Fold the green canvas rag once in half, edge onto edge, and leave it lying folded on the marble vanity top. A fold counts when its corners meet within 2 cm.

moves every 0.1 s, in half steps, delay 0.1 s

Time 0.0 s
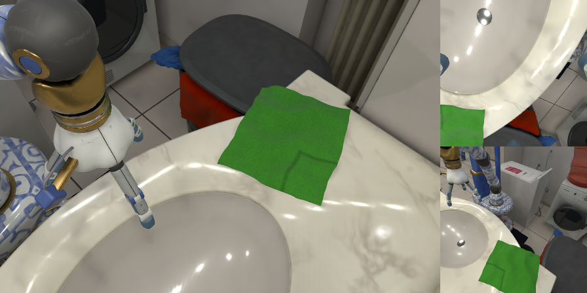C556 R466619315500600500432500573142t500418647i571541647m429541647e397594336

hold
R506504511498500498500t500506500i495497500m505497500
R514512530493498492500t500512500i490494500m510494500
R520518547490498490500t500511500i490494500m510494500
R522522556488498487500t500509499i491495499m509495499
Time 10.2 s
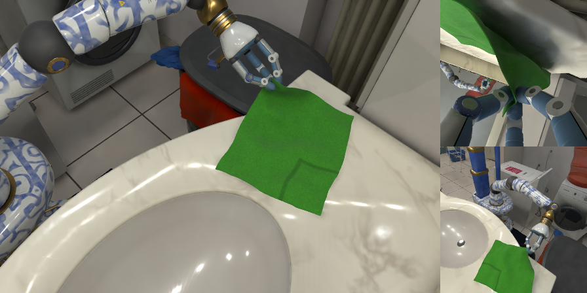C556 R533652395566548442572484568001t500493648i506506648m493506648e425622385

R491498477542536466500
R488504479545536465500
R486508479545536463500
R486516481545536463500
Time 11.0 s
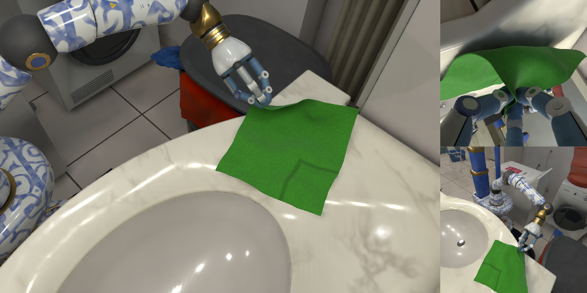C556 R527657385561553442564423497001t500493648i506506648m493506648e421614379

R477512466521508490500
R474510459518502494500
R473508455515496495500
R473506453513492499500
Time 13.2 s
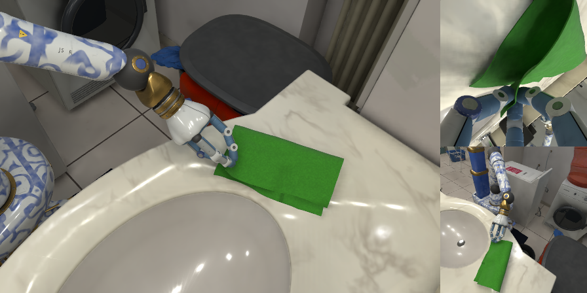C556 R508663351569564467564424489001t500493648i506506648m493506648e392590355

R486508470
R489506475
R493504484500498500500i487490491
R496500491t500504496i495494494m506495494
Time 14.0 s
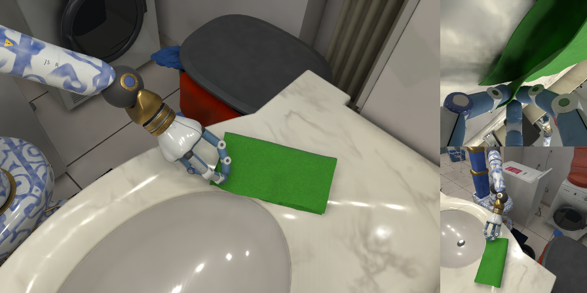C556 R505664344570564469564424490014t500483647i512508646m487508646e388589354

R500496500t500495499
R500496500i502501500m498501500
hold
hold
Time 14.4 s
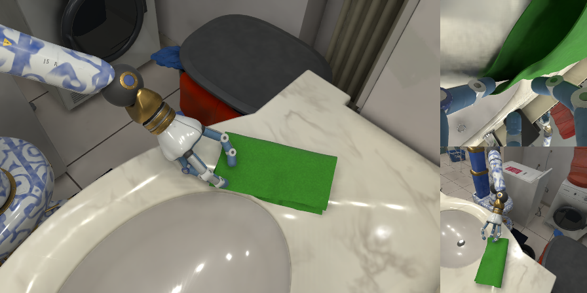C556 R505663344570564469565424490045t500469646i526515647m474515647e388589354

hold
R498498502
R491496504
R482494508500500502500
R475496511501500504500
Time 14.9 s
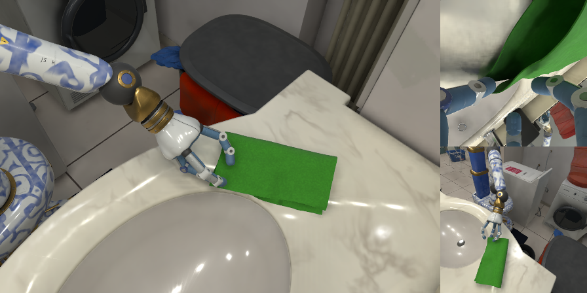C556 R504663345570564469565424490045t500469646i526515647m474515647e387589354

R470496514
R468494515503502505500t500497501i503502500m497502500
R469482518503504507500t500491501i508504500m492504500
R477470520504508509500t500486500i512507500m488507500
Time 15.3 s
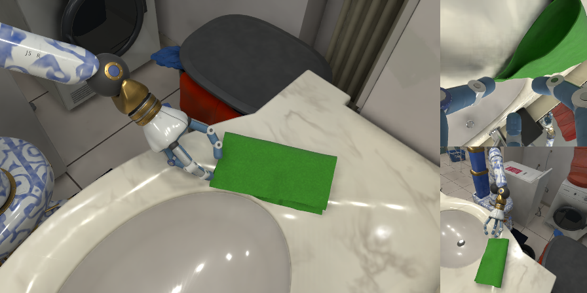C556 R496661348567567469567427488051t500466647i529517647m471517647e380587355

R485460523504512509500t500488500i511506500m490506500
R492454525504512509500i507504500
R505452526504512509500m497502500
R514452528505510507500
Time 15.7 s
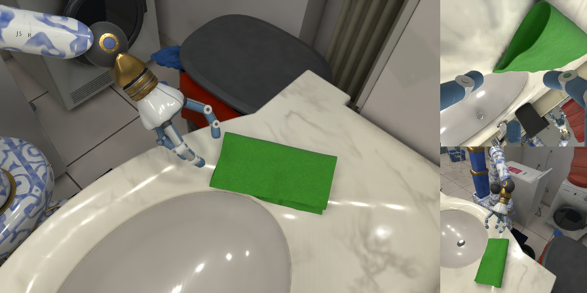C556 R494651353560572466571432480074t500455647i539522647m462522647e380587355

R521452533505508507500
R525448536505508507500
R529450537505506507500
R527454535505506505500
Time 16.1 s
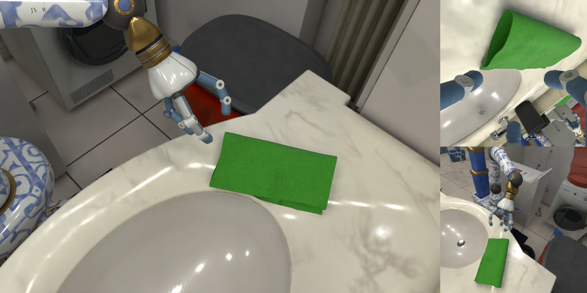C556 R499642360554576465573437474075t500455647i539523647m461523647e386589357

R522464529503504505500e542516503
R518474522502502502500
R512486511500502500500
hold
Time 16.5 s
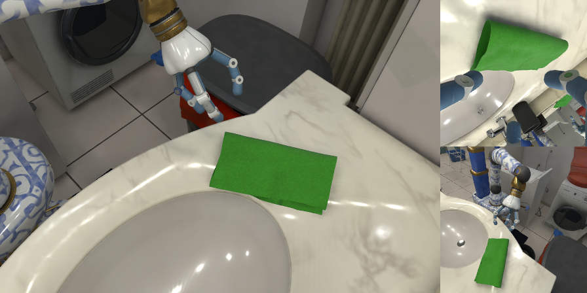C556 R503635366551579465574440471075t500455647i539523647m461523647e395592358

hold
hold
hold
hold
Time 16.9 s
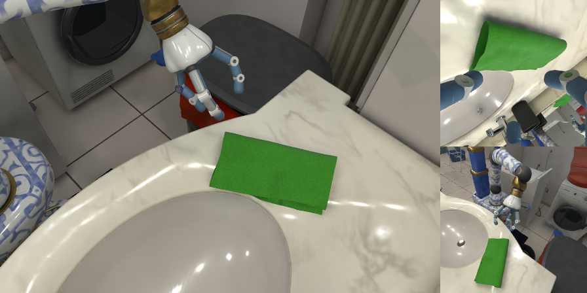C556 R503635366551579465574439471075t500455647i539523647m461523647e396592358

hold
hold
hold
hold
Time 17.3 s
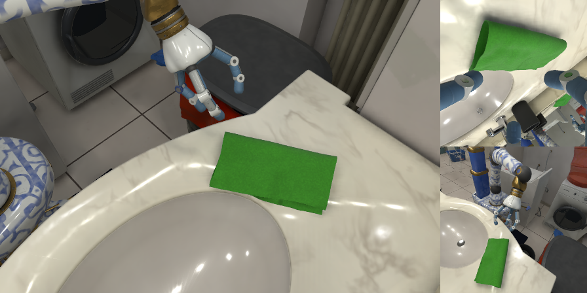C556 R503635366551579465574439471075t500455647i539523647m461523647e396592358

done
